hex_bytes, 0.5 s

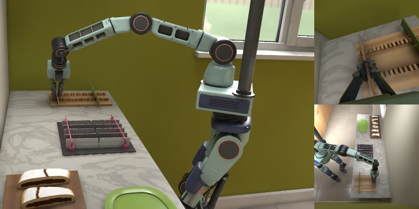R -428 524 1762, -16 85 51, 96 1 29, 10. Camera 567, 2 30 95, 100 -8 0

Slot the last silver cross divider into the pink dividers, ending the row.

800800800800800800FFE
